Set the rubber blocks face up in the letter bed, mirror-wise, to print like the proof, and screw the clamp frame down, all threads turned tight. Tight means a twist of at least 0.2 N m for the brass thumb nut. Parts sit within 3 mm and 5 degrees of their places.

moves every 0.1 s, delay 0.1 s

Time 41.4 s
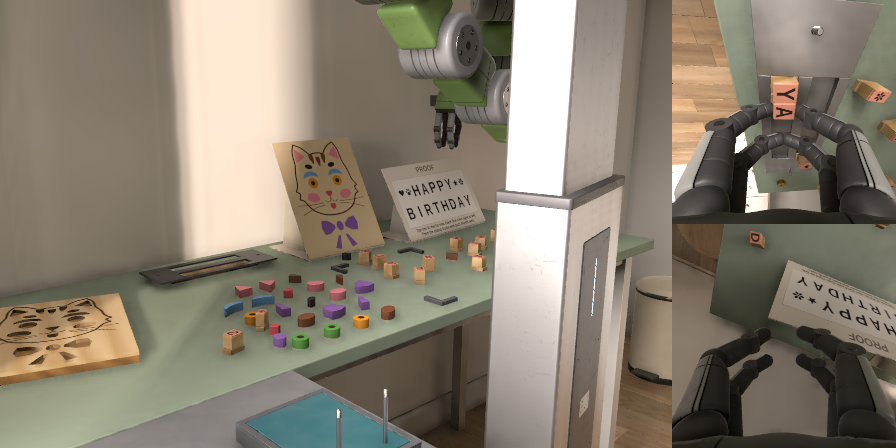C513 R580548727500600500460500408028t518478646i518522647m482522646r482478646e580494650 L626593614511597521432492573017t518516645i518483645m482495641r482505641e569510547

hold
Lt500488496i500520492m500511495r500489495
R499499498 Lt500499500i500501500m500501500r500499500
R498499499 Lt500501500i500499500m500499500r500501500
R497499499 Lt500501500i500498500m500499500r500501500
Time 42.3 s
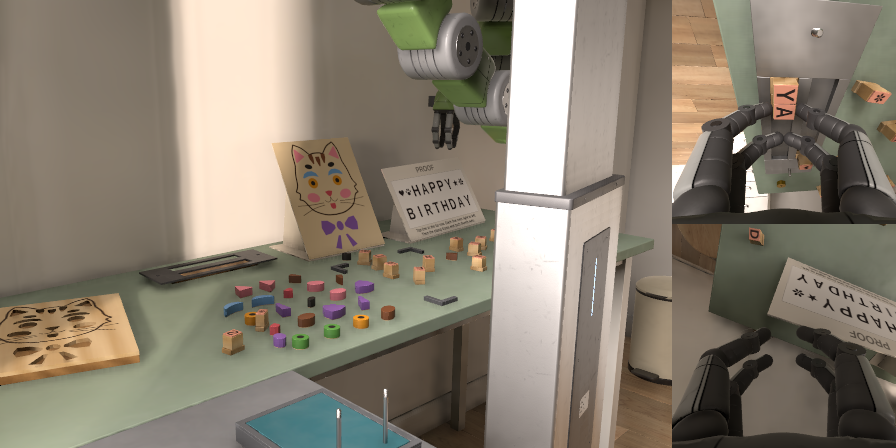C513 R579548728500600500460500408028t518478646i518522647m482522646r482478646e579494650 L626593614511597521432492573024t518520645i518480646m482492642r482508642e569510546

R491499496 L491482495500499500500t500501501m500494502r500506502
R490500495 L482484490500497500500m500491503r500509503
R488499494 L468488483500494501500t500501501m500489504r500510504
R487499493 L455491478500492501500t500501501i500499501m500492503r500508503
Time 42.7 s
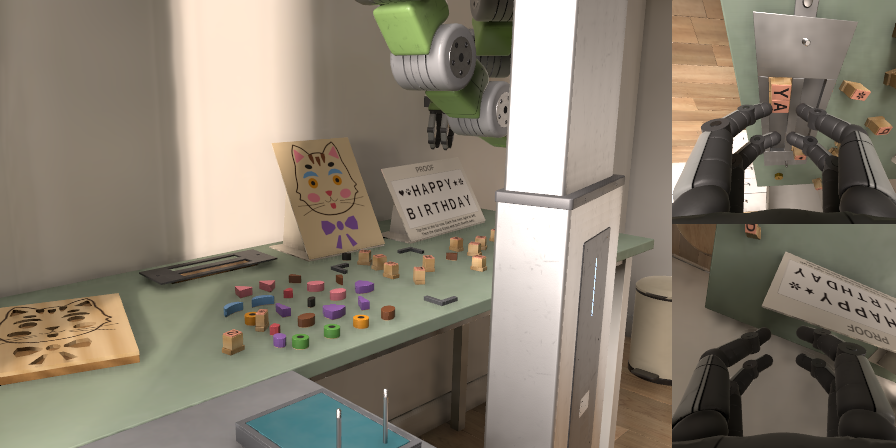C513 R575549727500600500460500408028t518478646i518522647m482522646r482478646e577495650 L621585612510597522430492571025t518521646i518479646m482486644r482514644e561520540

R485499491 L445495474500489501500m500494502r500505502e462535470
R483500489 L440498472499487500500r500503501e460532467
R481500486 L437501472499485501500e461527467
R479500483 L436502472499483501500
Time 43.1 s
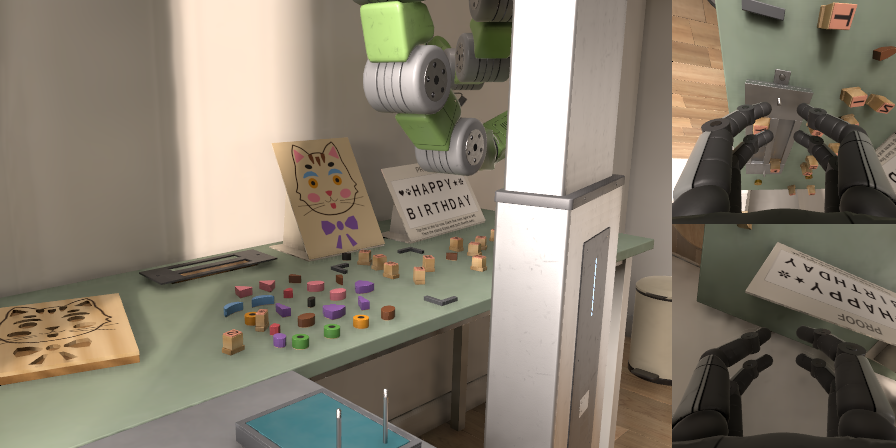C513 R569549724500600500460500408028t518478646i518522647m482522646r482478646e575497648 L601583603508597523421492560027t518522647i518478647m482479646r482520646e548531529

R477500479 L436503472498480501500r500501500
R475499475 L436504473498478502500
R473498469 L436504474498475502500
R471498464 L435504475497472501500
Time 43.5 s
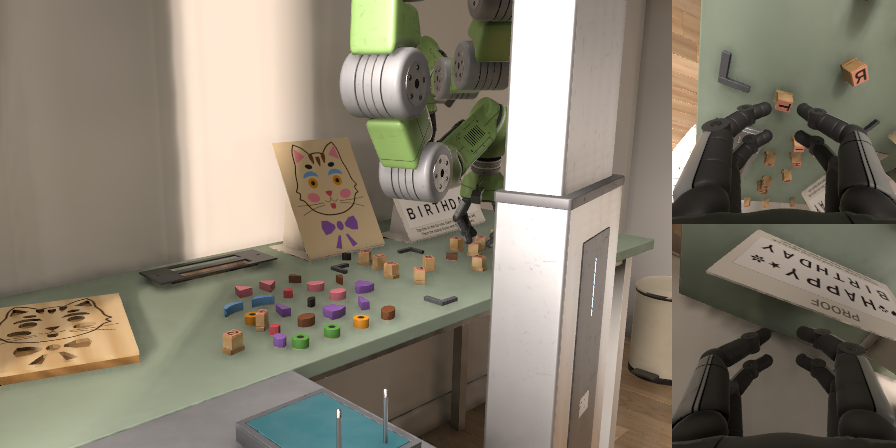C513 R558549715500600501460501408028t518478646i518522647m482522646r482478646e569505638 L571584590501597522406493533027t518522647i518478647m482478646r482522647e530540510

R470498457 L434503477497469500500
R469498450e491507462 L433501480497466500500e489502486
R468498444e495501477 L433500482497463500500e489500480
R467498440499500501500 L433500483497461500500
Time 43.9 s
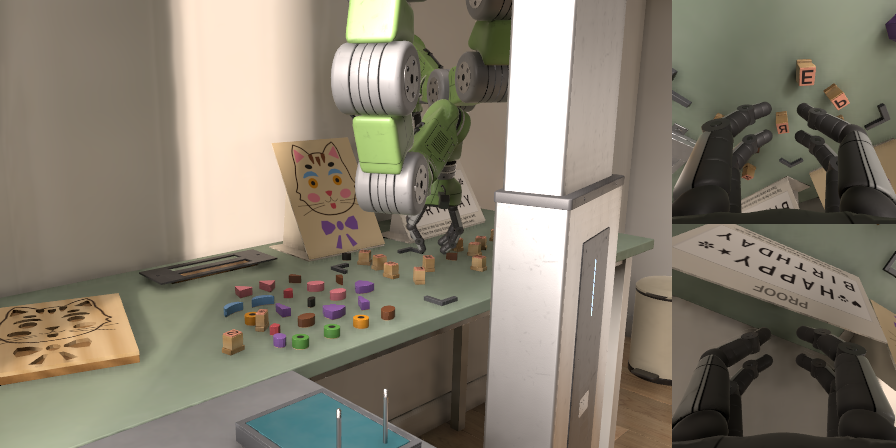C513 R547548699500600501460501408028t518478646i518522647m482522646r482478646e566509627 L547585581494598517400495495027t518522647i518478647m482478646r482522647e523541501

R466499438 L433501483497460500500
R466500437499499501500 L432501484498458499500
R466500439 L432500484498457499500
R465502440499498501500 L433501483498456499500
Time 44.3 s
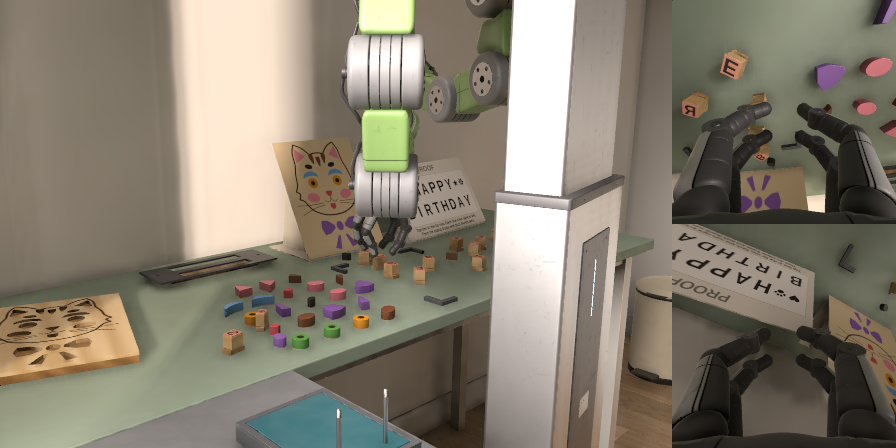C513 R531548671499600502461501408028t518478646i518522647m482522646r482478646e565514604 L516585574489599508423497436027t518522647i518478647m482478646r482522647e521540494

R464504440499498501500 L433500483498456499500
R464505440499498501500 L434500481499456498500
R464507440499497500500 L435500479500457499500
R465508439499497501500 L437500477500458499500
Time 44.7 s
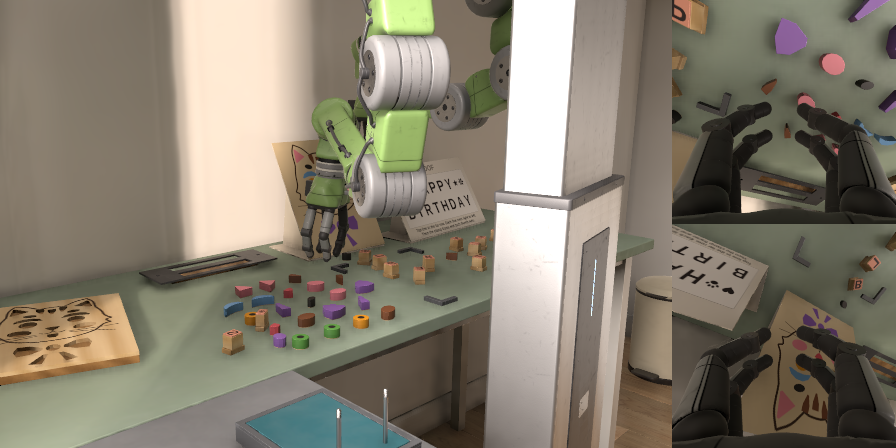C513 R517549646498600502463501407028t518478646i518522647m482522646r482478646e566517591 L489585566492600500475498403027t518522647i518478647m482478646r482522647e521541497

R468509438499497501500 L440500474500458499500
R470510437499497501500 L443500472500459499500
R472512437499497501500 L446500468501461499500
R474513436499497502500 L449500463501462500500
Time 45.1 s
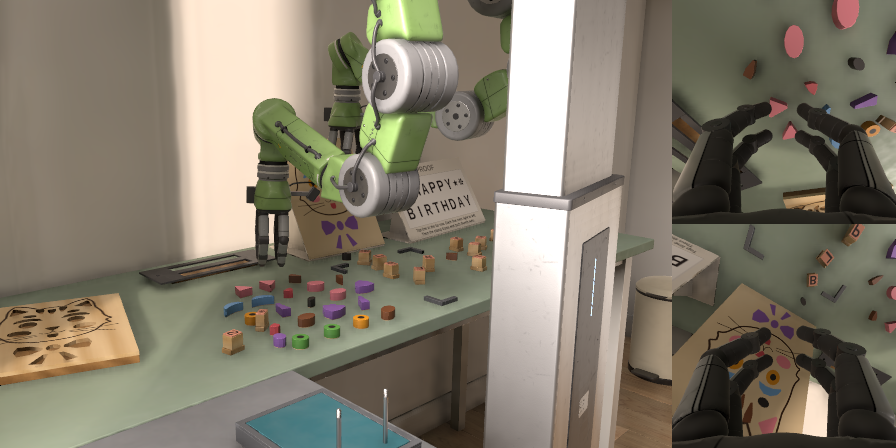C513 R503553620497600503467502406028t518478646i518522647m482522646r482478646e567522583 L465585555496600497533498406027t518522647i518478647m482478646r482522647e516541502

R476514435499497502500 L455500457501463500500
R477514435499497501500 L460500451500464500500
R477515435499497501500 L466500445500466500500
R478515435499497501500 L471500440501468500500
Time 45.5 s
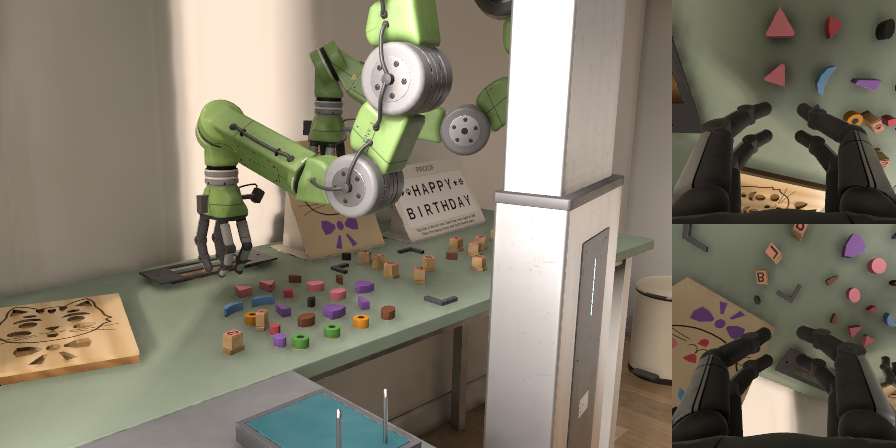C513 R495558597496600503470501404028t518478646i518522647m482522646r482478646e566527579 L448585539499600497572499431027t518522647i518478647m482478646r482522647e513541502

R479516435499497501500 L476500436501469501500
R480516435499497501500 L481499433500470501500
R480517435499497502500 L487499433500472500500
R480517435499497502500 L493499434500474500500
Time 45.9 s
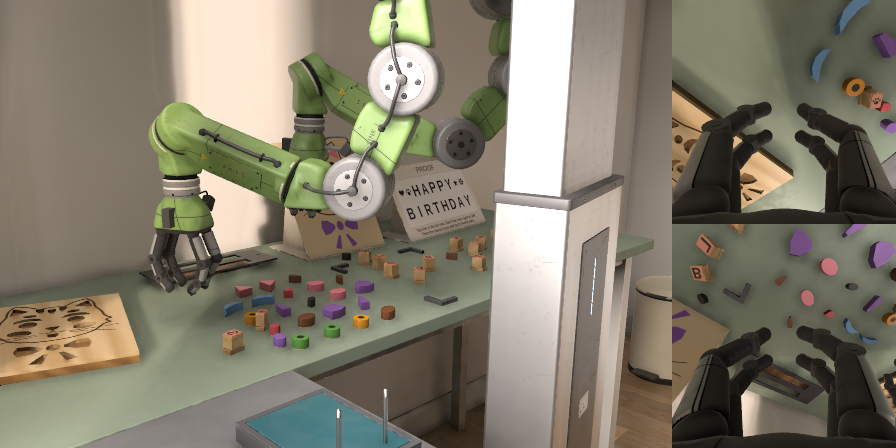C513 R485566567495600503475501403028t518478646i518522647m482522646r482478646e557534572 L438585510500600500596500473027t518522647i518478647m482478646r482522647e511541498

R481517436498497501500 L499498436499476501500
R481518436498497501500 L505497439499477501500
R482520437499498501500 L510495443499479500500
R482520439499498501500 L514494447499481500500
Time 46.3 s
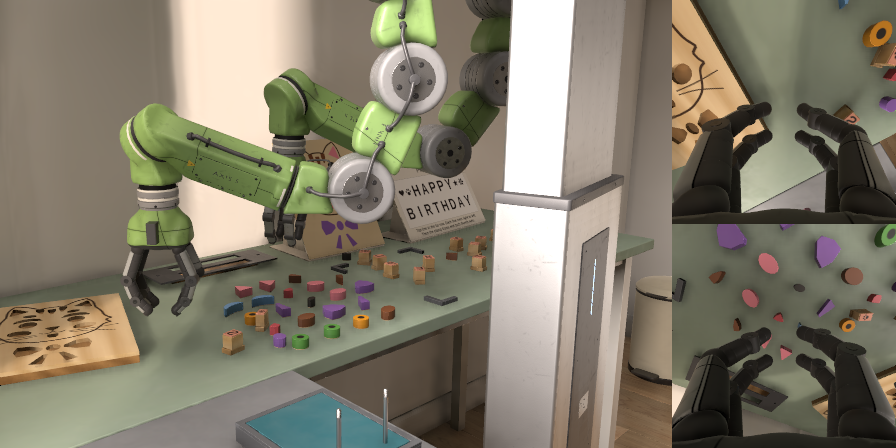C513 R476574540494600502479501402028t518478646i518522647m482522646r482478646e548535563 L438584484500600501600500507027t518522647i518478647m482478646r482522647e512541495

R483520443499498501500 L516494451499483500500
R485520449498498502500 L517494456499484500500
R488520457498498502500 L516494464499487499500
R490519467 L514494470499490499500
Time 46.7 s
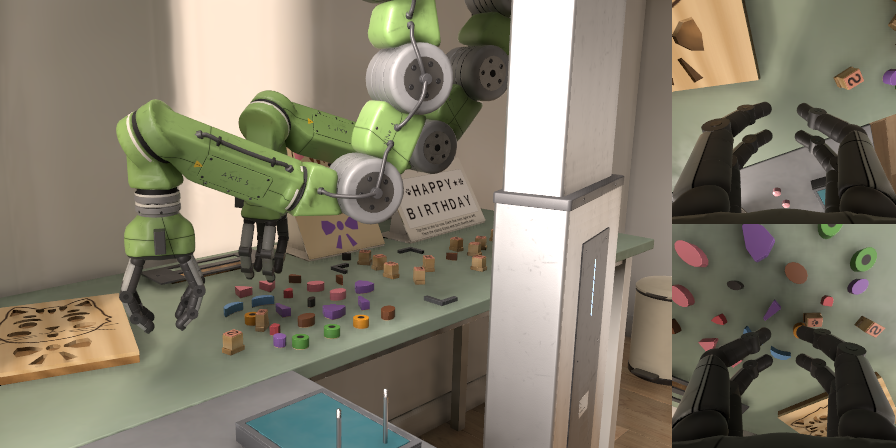C513 R470582519494600503481501402028t518478646i518522647m482522646r482478646e541531554 L443582467499600501596500529027t518522647i518478647m482478646r482522647e513541493

R493515480499499501500 L510496480499493499500
R496511490 L507498489499496500500
R499506497 L504498495499498500500
hold
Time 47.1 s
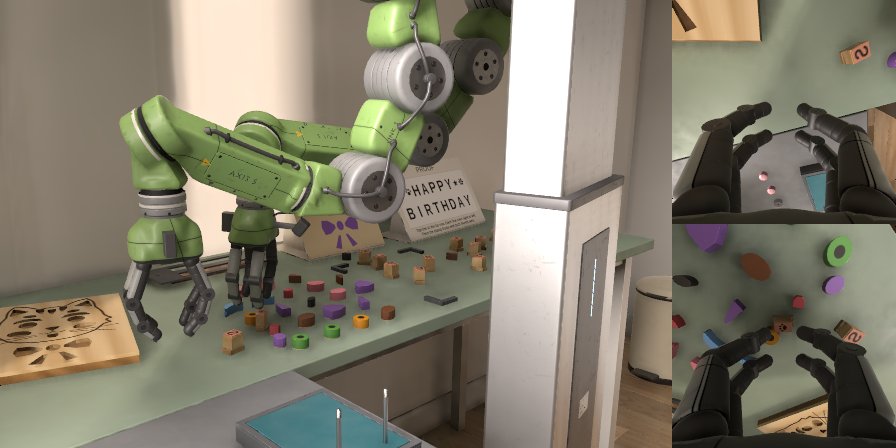C513 R467589509494600502482501402028t518478646i518522647m482522646r482478646e537528549 L447581458500600501592500539027t518522647i518478647m482478646r482522647e513540492

L502499500
R501499500
hold
hold
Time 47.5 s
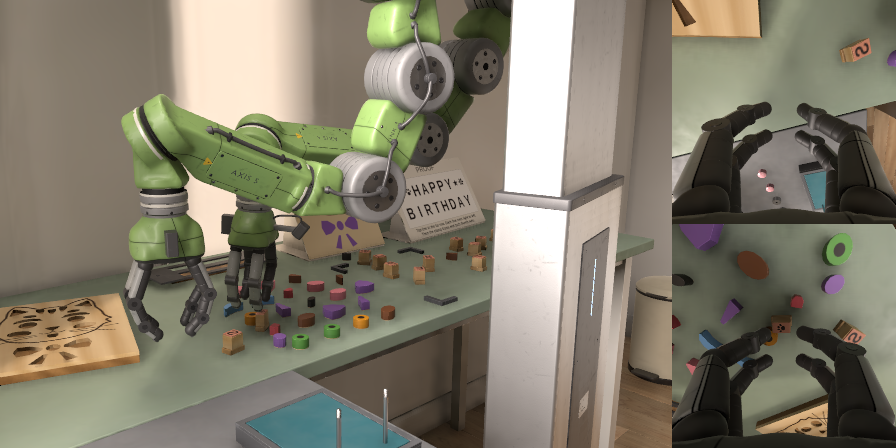C513 R467589509493600501482500402028t518478646i518522647m482522646r482478646e537528549 L448580457500600500592500539027t518522647i518478647m482478646r482522647e513540492

R501500501 L501500501
R502500502 L502500502
R502500502
L502499501
hold
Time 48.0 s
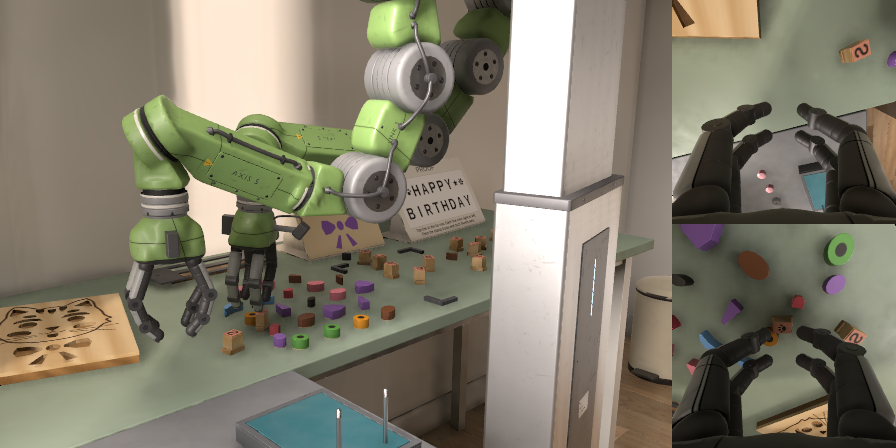C513 R467589510493600501482500402028t518478646i518522647m482522646r482478646e537528550 L448581458500600500592500539027t518522647i518478647m482478646r482522647e513540492

hold
R500507501t501497500i500503499m500503500r500497500
R499513502500501500500
R500514502
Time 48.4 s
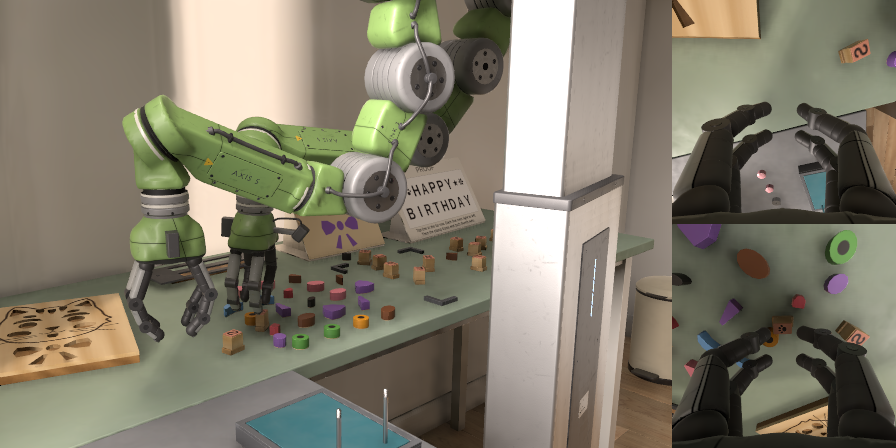C513 R467592510493600502482500402031t519476646i518524646m482524646r482476646e537528549 L448581458500600500592500539027t518522647i518478647m482478646r482522647e513540492

R500510501
hold
hold
R501499500
